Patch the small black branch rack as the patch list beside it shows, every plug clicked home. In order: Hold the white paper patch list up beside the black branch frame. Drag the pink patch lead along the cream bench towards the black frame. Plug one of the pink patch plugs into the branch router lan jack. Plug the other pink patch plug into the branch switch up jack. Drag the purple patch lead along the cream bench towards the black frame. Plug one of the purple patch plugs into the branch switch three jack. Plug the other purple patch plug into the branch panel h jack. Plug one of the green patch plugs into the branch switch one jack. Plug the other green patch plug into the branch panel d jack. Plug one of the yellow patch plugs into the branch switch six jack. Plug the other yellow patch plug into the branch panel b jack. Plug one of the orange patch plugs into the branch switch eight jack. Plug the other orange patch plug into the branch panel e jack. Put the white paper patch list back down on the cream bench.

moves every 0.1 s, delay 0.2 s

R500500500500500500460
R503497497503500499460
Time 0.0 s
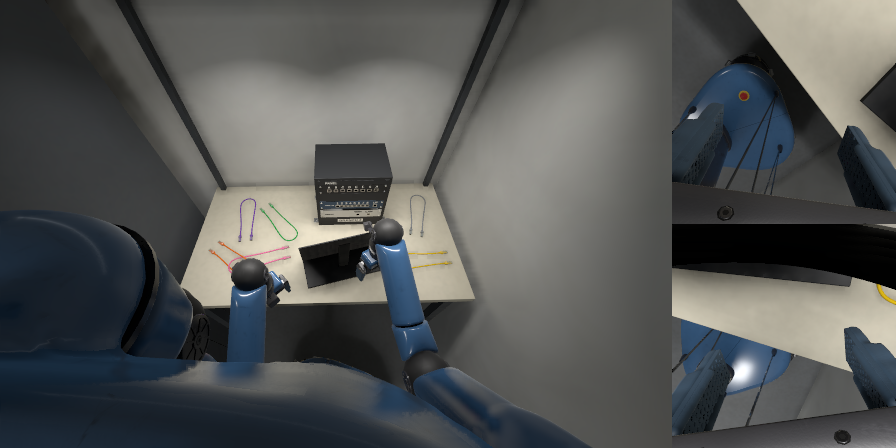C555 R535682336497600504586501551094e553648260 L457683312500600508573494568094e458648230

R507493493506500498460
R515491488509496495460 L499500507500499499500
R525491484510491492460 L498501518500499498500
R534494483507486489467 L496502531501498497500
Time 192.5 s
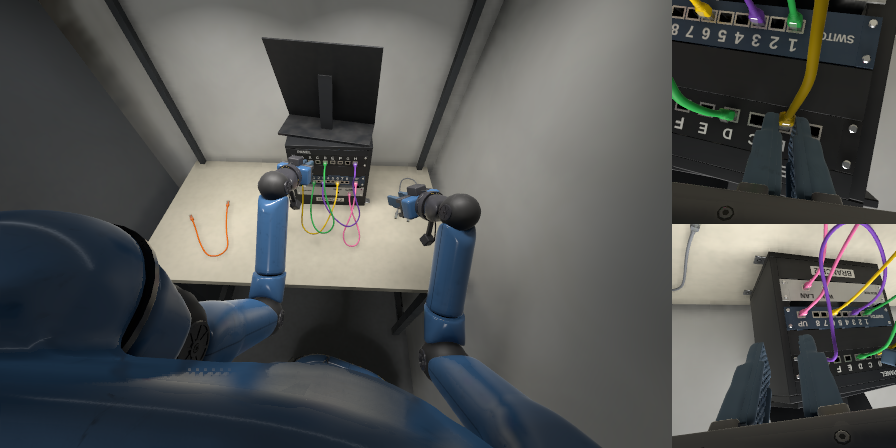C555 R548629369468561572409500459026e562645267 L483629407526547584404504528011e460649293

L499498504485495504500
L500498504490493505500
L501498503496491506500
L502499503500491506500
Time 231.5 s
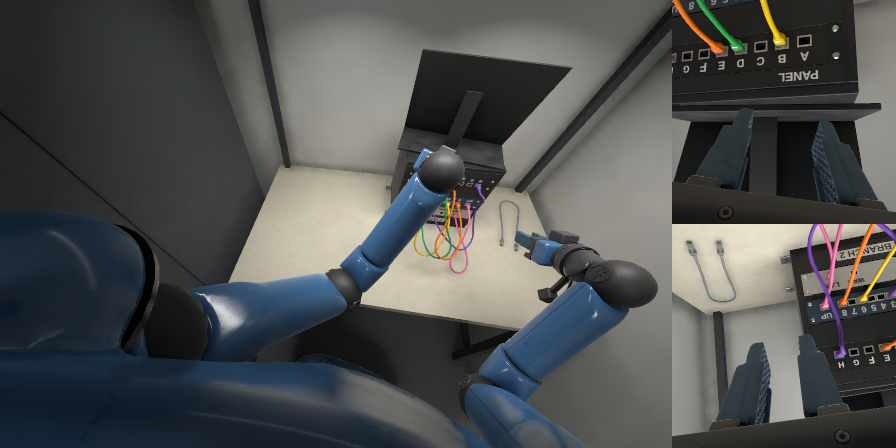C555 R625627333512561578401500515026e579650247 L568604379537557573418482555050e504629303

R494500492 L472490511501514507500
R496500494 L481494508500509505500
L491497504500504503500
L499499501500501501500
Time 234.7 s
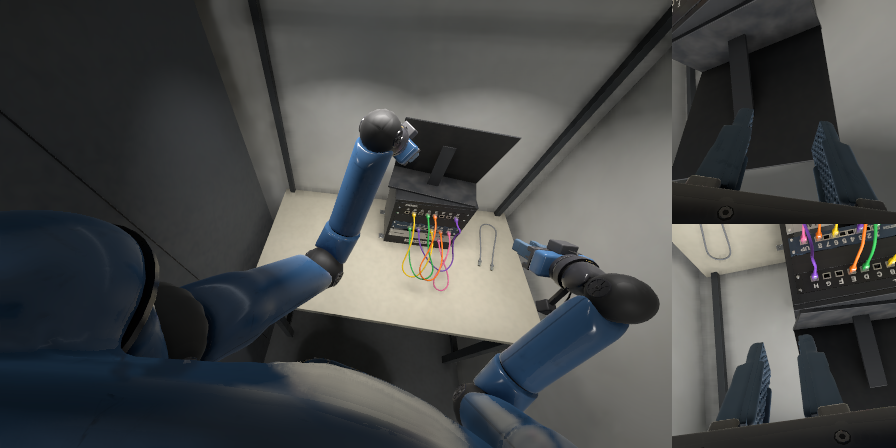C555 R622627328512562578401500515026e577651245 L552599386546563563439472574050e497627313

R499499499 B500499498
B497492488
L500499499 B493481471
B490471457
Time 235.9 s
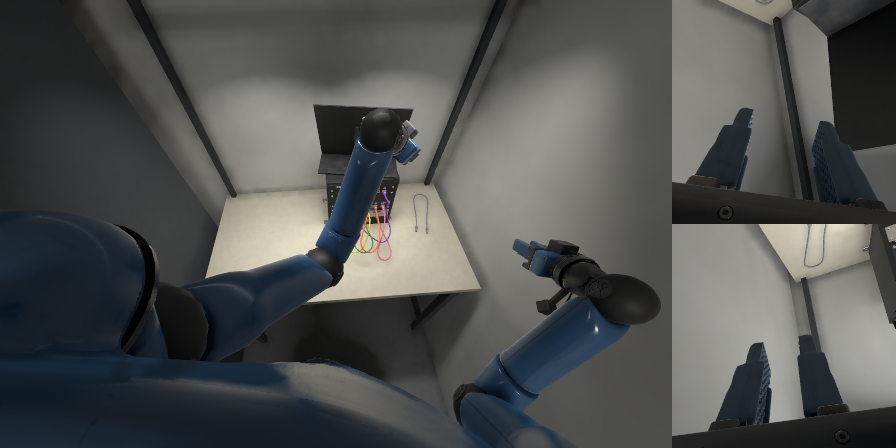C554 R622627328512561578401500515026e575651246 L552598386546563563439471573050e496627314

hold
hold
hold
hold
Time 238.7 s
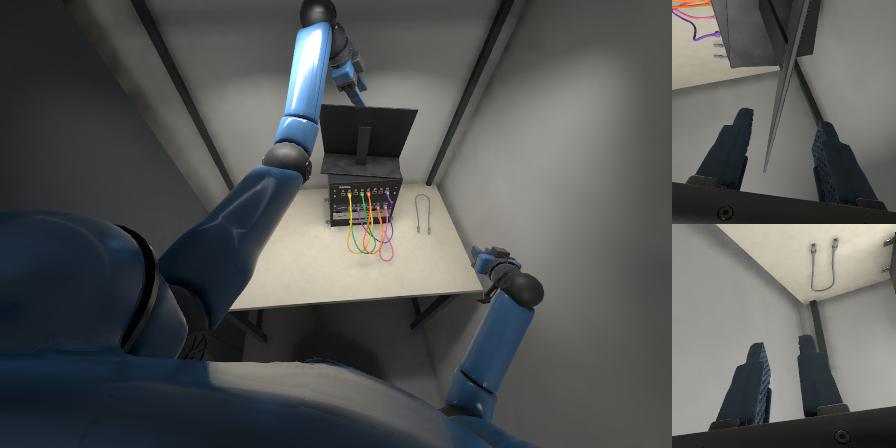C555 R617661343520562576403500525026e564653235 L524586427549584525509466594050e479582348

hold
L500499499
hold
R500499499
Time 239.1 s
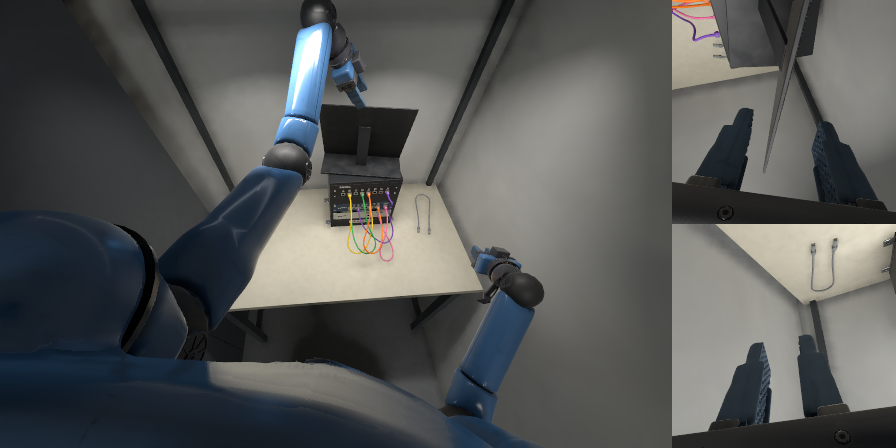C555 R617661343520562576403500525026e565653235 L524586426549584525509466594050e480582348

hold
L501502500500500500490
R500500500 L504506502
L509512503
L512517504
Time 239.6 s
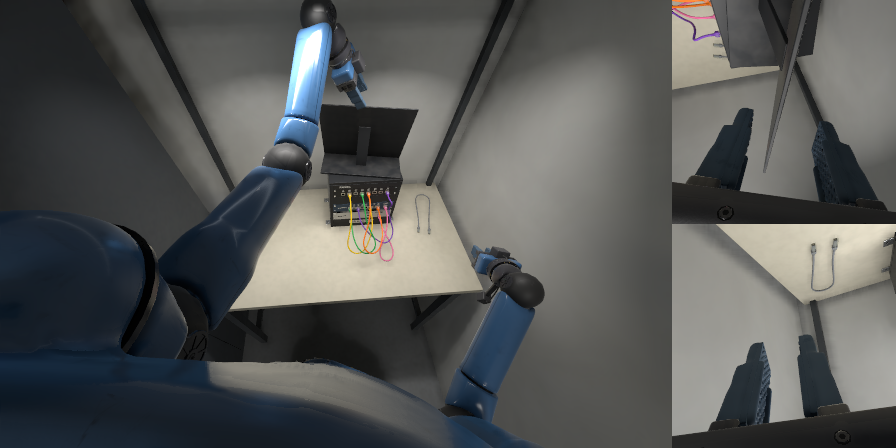C555 R617661343520562576403500525026e565653235 L525587427549584525509466594050e480583348

L513520506
L512520506
L511520506
L511519505
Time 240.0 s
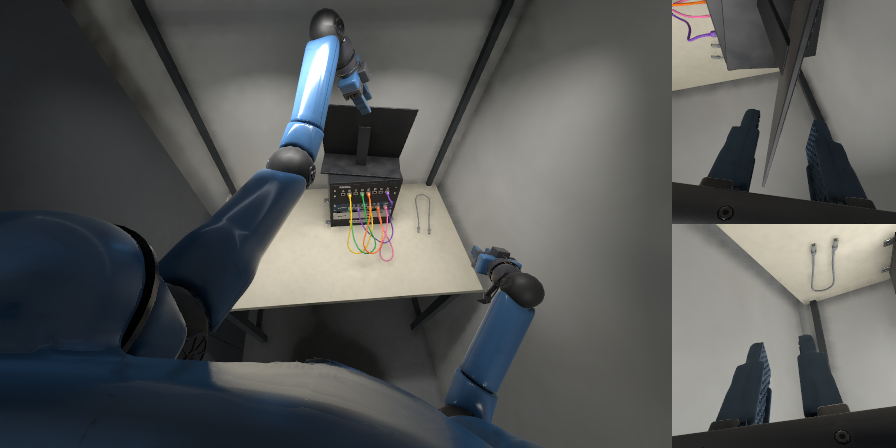C555 R617661343520562576403500525026e565653235 L530594429549584525509467594040e482584347

L510516504
L507511503
L504506502
hold
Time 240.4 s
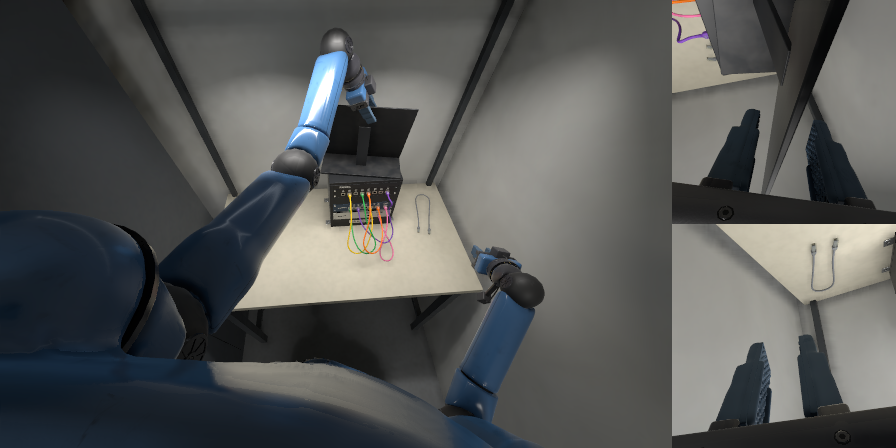C555 R617661343520562576403500525026e565653235 L535602431549584525509467594040e484585346

hold
L499499500500500500460
hold
hold
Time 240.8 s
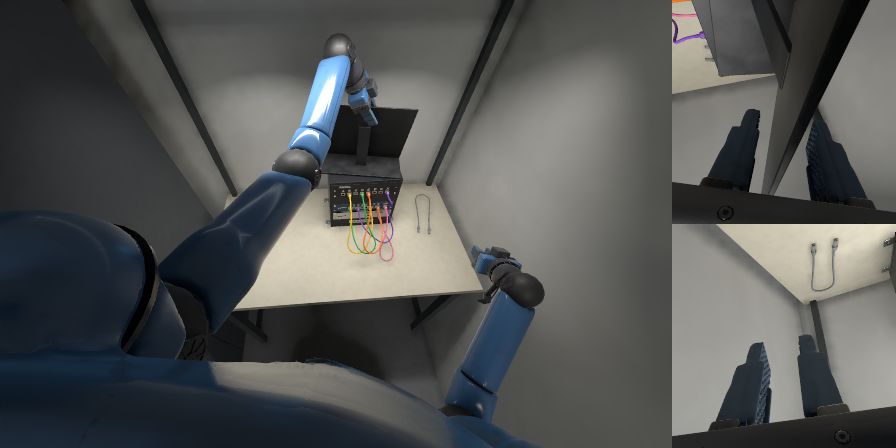C555 R617661343520562576403500525026e565653235 L535603432549584525509466594040e484585346

hold
hold
hold
hold
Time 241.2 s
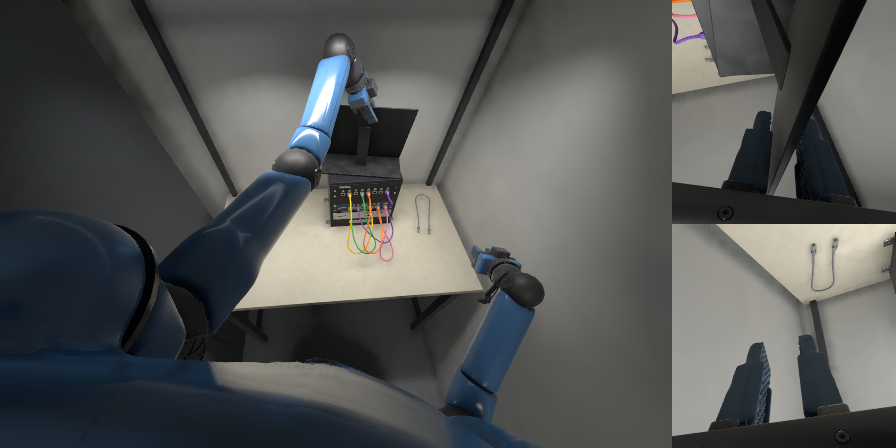C555 R617661343520562576403500525026e565653235 L535603432549584525509467594009e484585346

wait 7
L500496499
L500492499
R500500499 L502486497
L504482494
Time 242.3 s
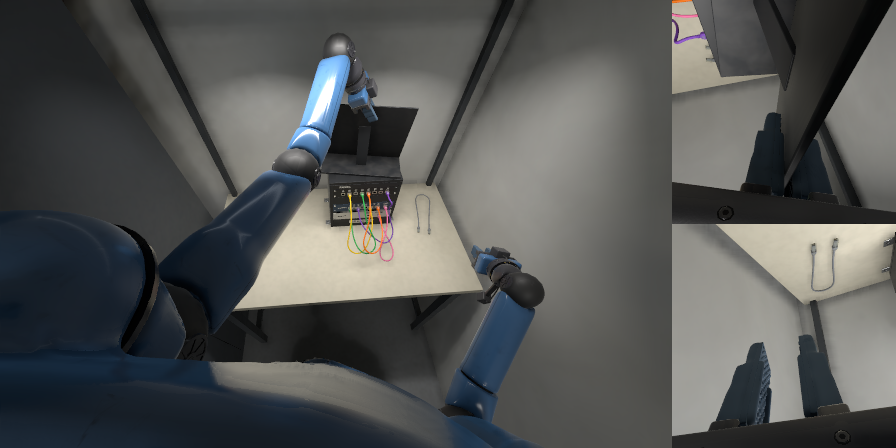C555 R617661342520562576403500525026e565653235 L535602431549584524509467594008e484584346

R501500497 L509479486502498499500
R502500496 L514480479502497498500
R504501495 L520488472501496498500
R505501495 L524493466501495498500
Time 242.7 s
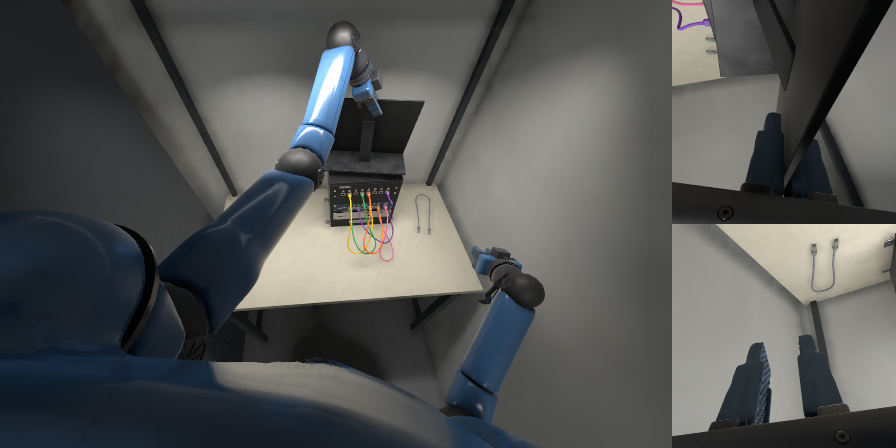C555 R617661342520562576403500525026e565653235 L540595425549583527505466594008e487586345

R505501496 L527496462501495498500
R505502496499499500500 L528498461501494498500
R506502495 L527499460500494498500
R507501495 L527499459500495498500
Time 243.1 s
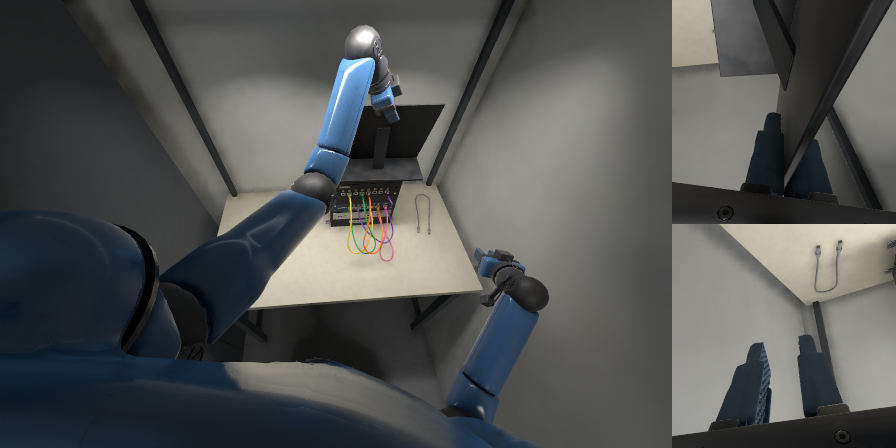C555 R620662340519562576403500524026e565653235 L552594408548582532495466594008e495598337

R507501495 L526500458501496498500
R507501495499500500500 L525501458501496498500
R508501494 L524502459501495498500
R509501494 L524503458501496498500
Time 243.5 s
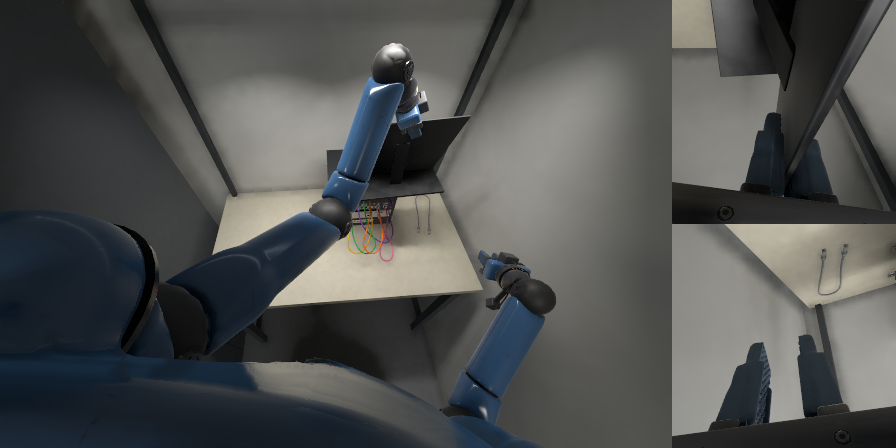C555 R623663339519563575403500524026e565653235 L562595393548581535488466593008e503606327

R509502495 L523504457501496499500
R509502495499500500500 L522504457500496499500
R510501495 L520506457500497498500
R510500495 L517509457501498498500
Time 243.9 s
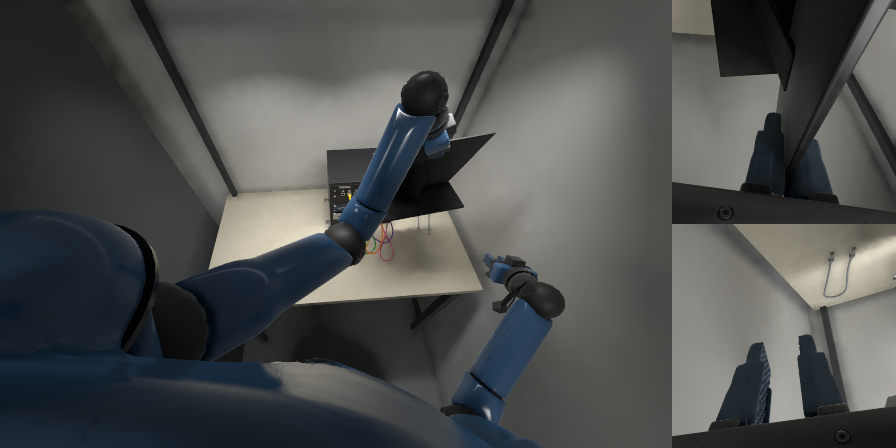C555 R627664337518564575403500524026e566653236 L573598374546580539480466592008e511613316

R510500496499500500500 L514512457501498499500
R509500496 L511514457
R509500496 L507517458500499500500
R508499497 L502521460
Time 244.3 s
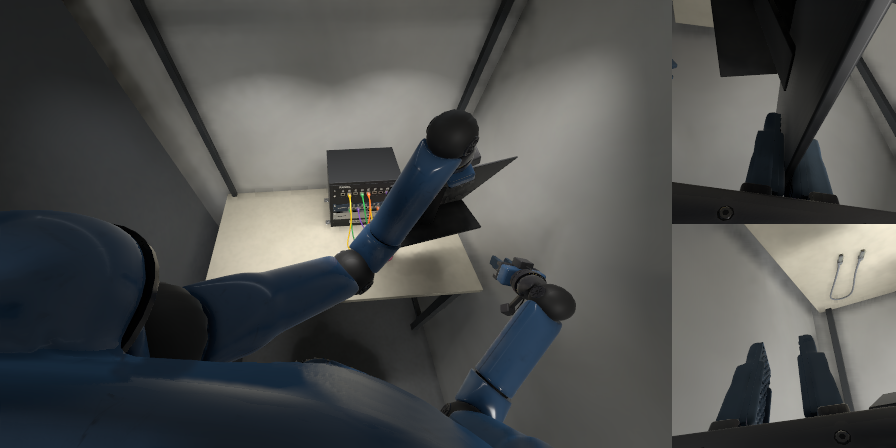C555 R632665335518565574403500524026e568653237 L580605353546579541476466591008e514622303

R505498499500501500500 L496526462
R503498500 L490529466501502501500
R500498501 L483531472500503502500
R497498501 L477532477500502502500
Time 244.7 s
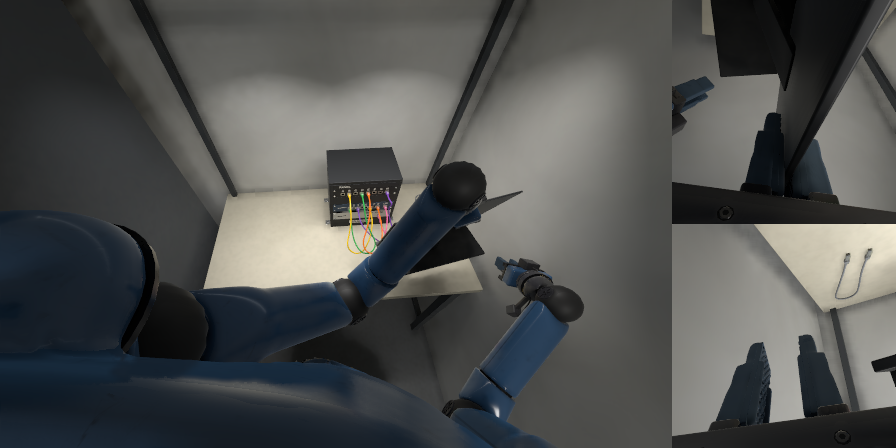C555 R634664335519565574403500524026e570653238 L578617337546579541478466591008e508633291

R494497503 L473534482500502502500
R491497504500501499500 L470534487500503502500
R489497504 L468533492500503502500
R488497504501500500500 L467533494500503503500
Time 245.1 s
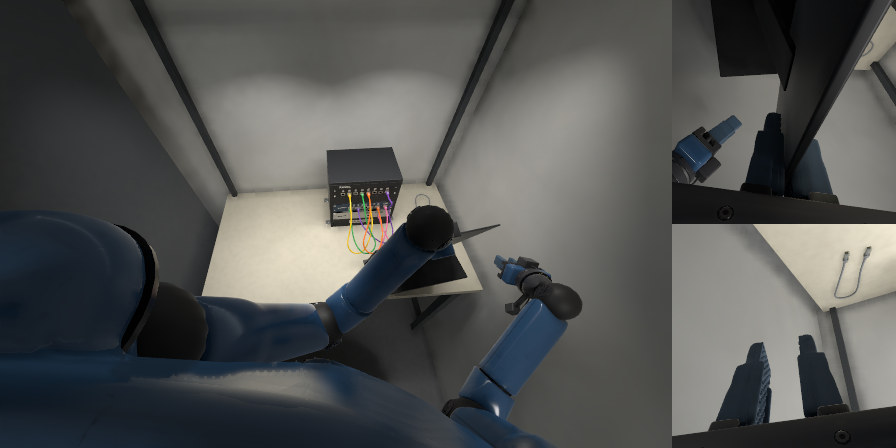C555 R631663336520565574403501525026e569653238 L566633330546580538482466592008e493644282

R486496505 L465533497500503503500
R485497506501500500500 L464532499500503503500
R484497506 L464531501500502503500
R483496506501500500500 L464530503500502503500
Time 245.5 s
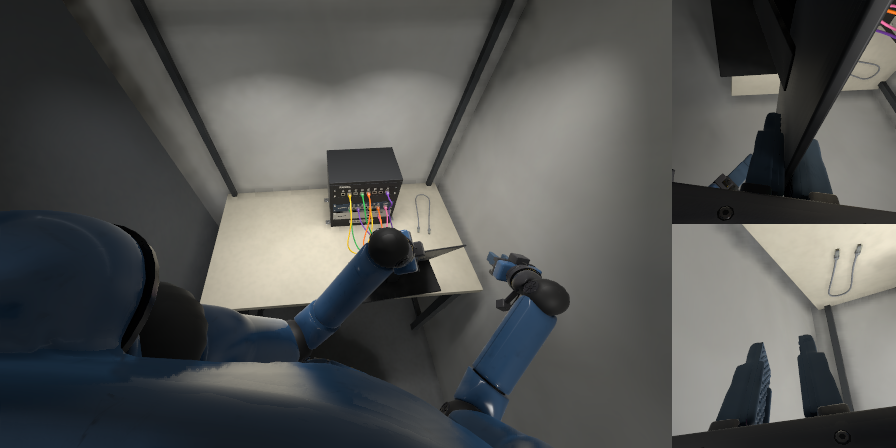C555 R626662339520564574403501525026e567653237 L552647329546581536487466593008e475651274

R484496506 L466529505501502503500
R485497505502500499500 L469529506501502503500
R488498504 L475527509500502502500
R491498503 L481524512500501502500
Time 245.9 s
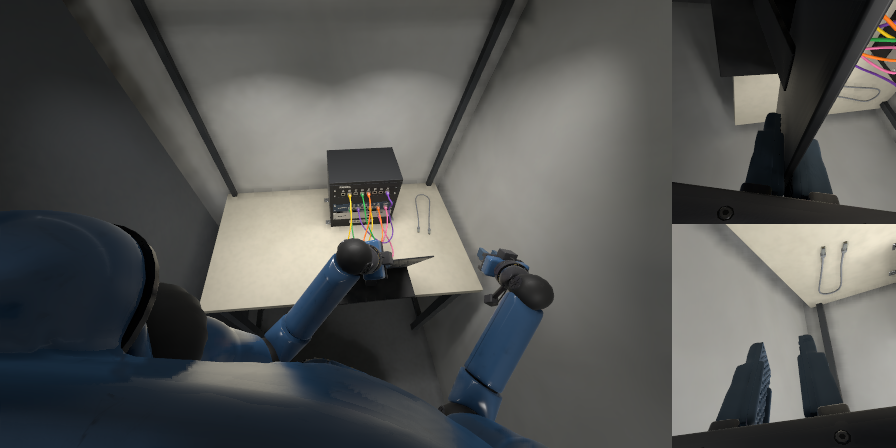C555 R620661341520562576403501525026e565653235 L538661331545582534492466594008e461654265

R495499502 L489519515
L496515517
L499509519
L500505519
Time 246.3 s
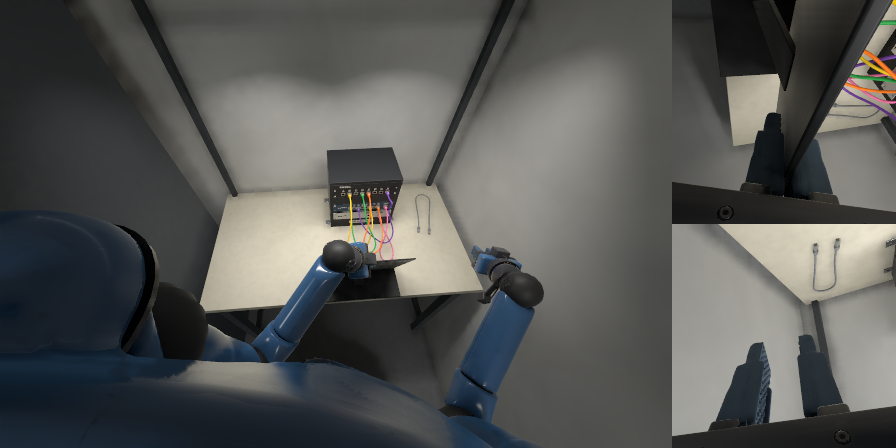C555 R617661342520562576403501525026e565653235 L532672339545583533493466594008e458654263

L501501518
R499499499 L500499516
L499499515
L499499513
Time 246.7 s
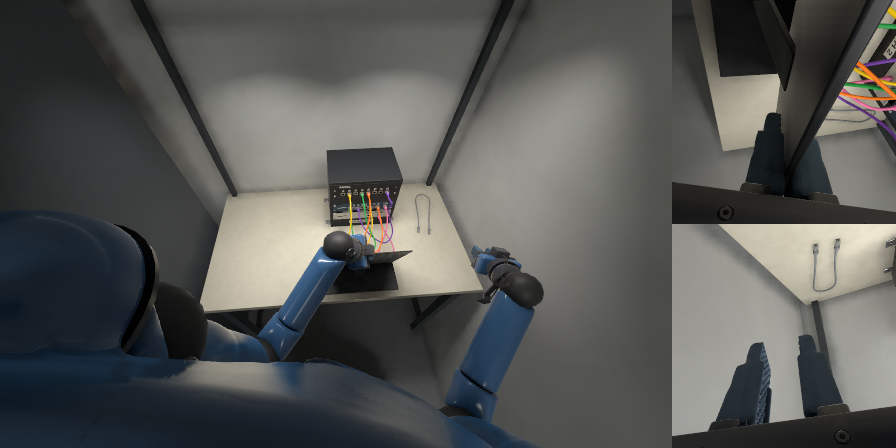C555 R617661342520562576403501525026e564653235 L533673346545583533493466594008e462654268

L499500510
L500500507
L500500504
L500499502
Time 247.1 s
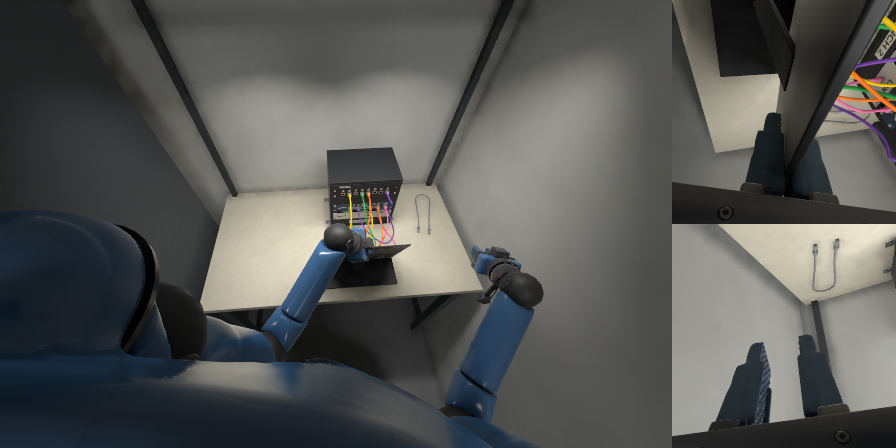C555 R617661342520562576403501525026e564653235 L533674351544584533493466594008e464653271

hold
hold
L500499500
L500500501500500500522
hold
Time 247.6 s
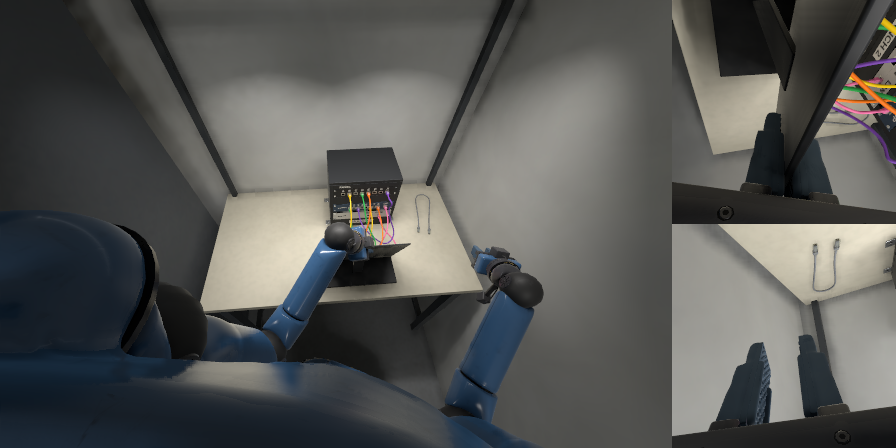C555 R617661342520562576403501525026e564653235 L533674352544584533493466594008e464653271

L499498499500500500532
L496492497
L492484494
L486474489
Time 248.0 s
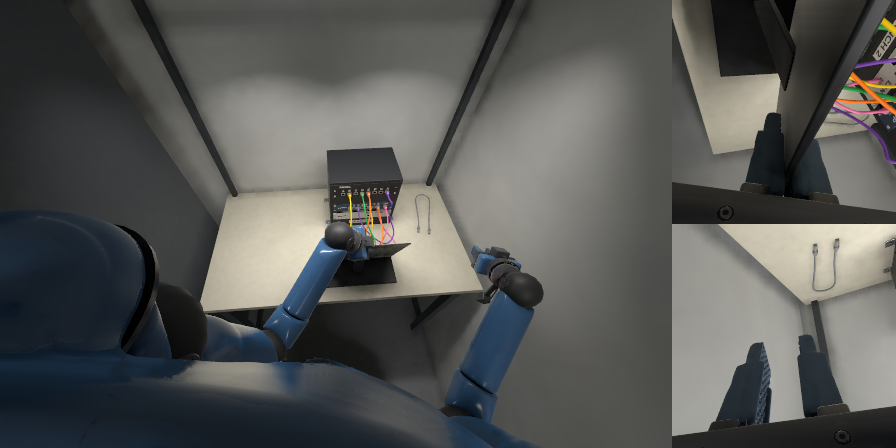C555 R617661342520562576403501525026e564653235 L532672351544584533493466594027e464653271

R500499500500500500524 L481465485500500499510
L478462485499499496500
L476463487497498491500
L474466490494497484500
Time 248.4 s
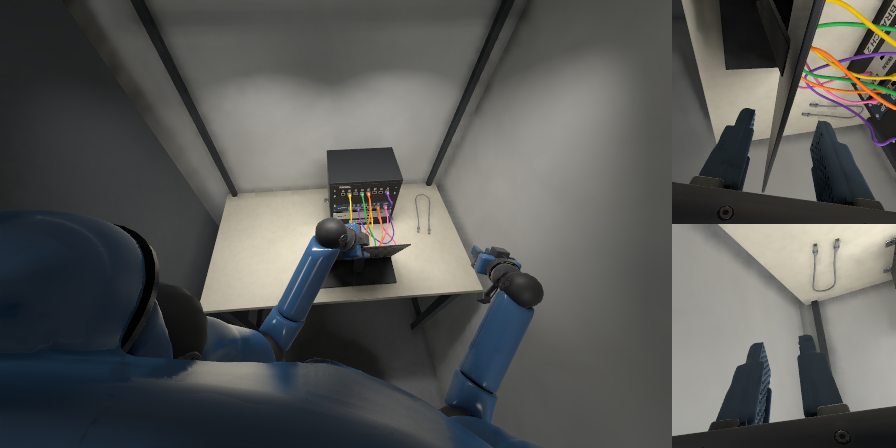C555 R617660343520562576403501525026e565653236 L526660347545583533492466594050e462653270

L472468493492496478500
L470469495492496474500
R500500499 L469470497493496473500
R500500499 L469471497495496473500
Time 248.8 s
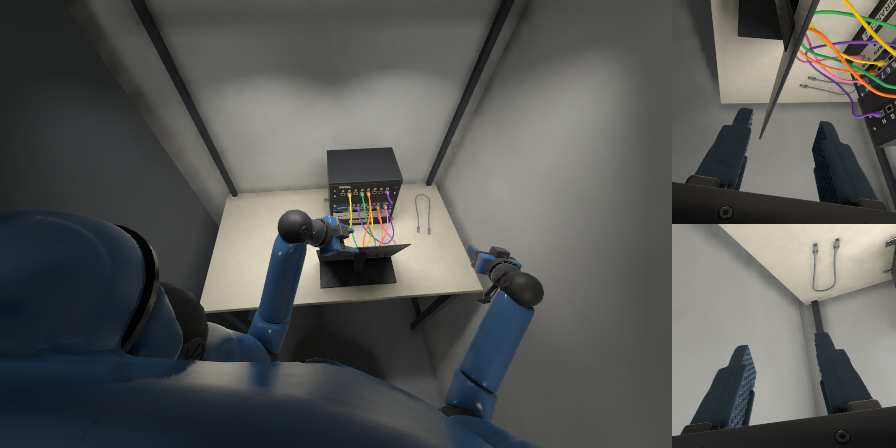C555 R617661343520562576403501525050e565653235 L512643342568567529478482596050e458654265

L471473497496497475500
L477479498497498480500
L485487499499498486500
L493493500500499493500
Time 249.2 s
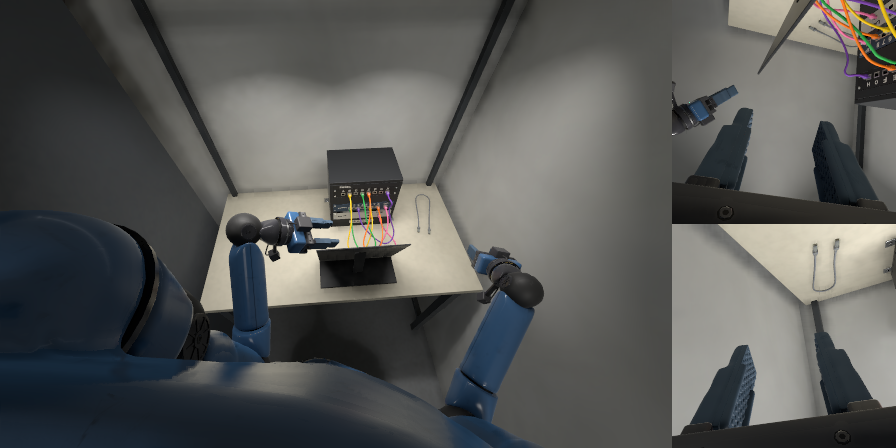C555 R617661343520562576403501525050e565653235 L500633341586543529470496595050e458654260

hold
L500500500
hold
hold
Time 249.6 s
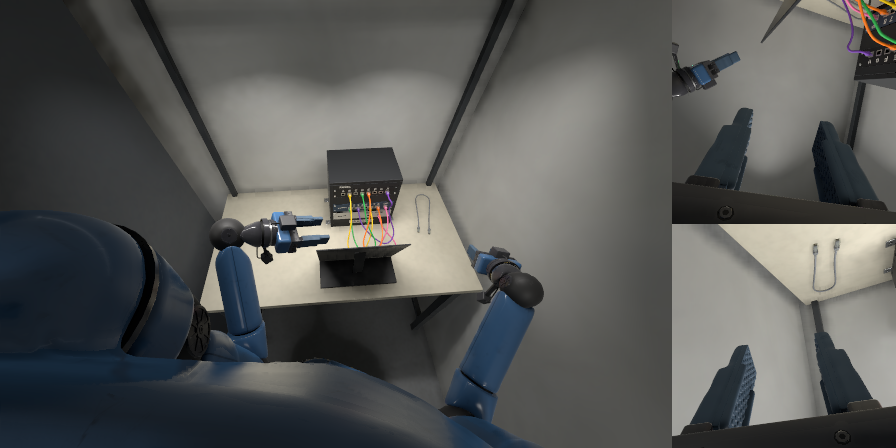C555 R617661342520562576403501525050e565653235 L497630341589535529469499595050e458654259

hold
L500501500
hold
hold
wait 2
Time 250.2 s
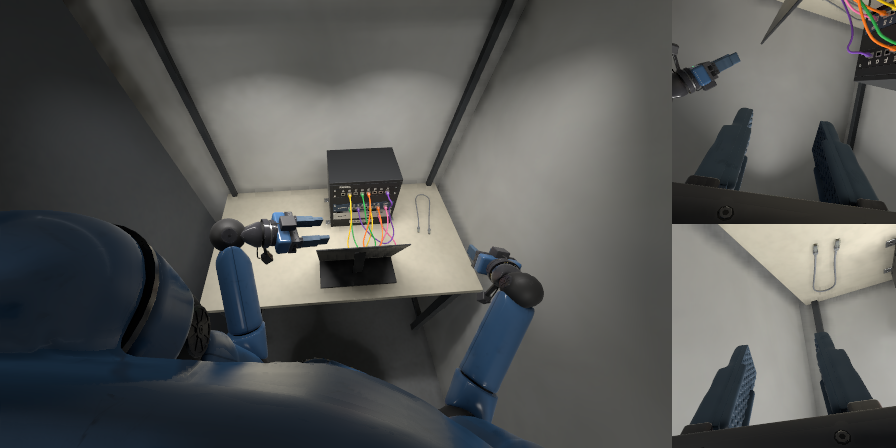C555 R617661342520562576403501525050e565653235 L497630341589535529469499595050e458654258

hold
hold
hold
hold
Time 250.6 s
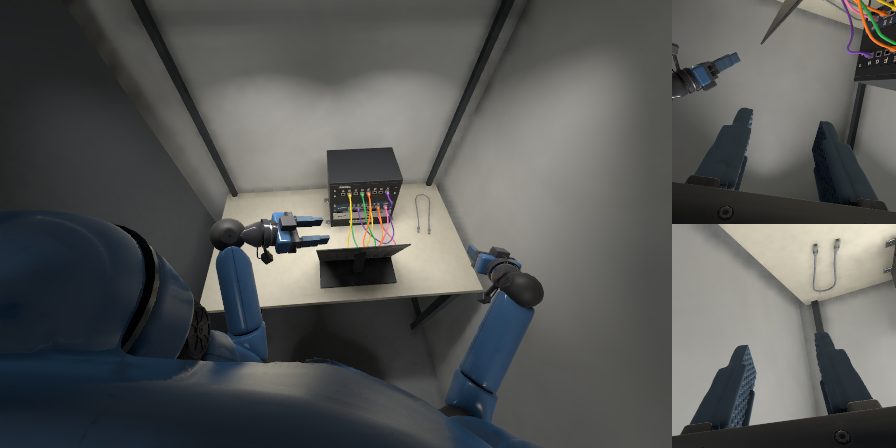C555 R617661342520562576403501525050e565653235 L497630341589535529469499595050e458654258

hold
hold
hold
hold
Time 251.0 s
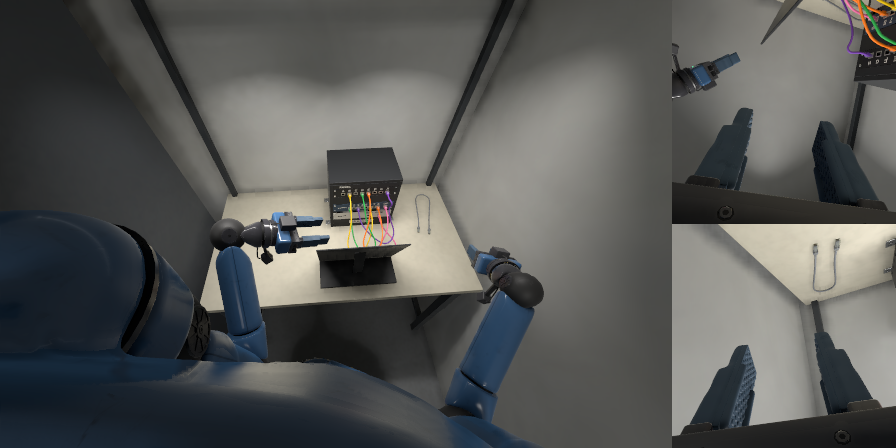C555 R617661342520562576403501525050e565653235 L497630341589535529469499595050e458654258

done
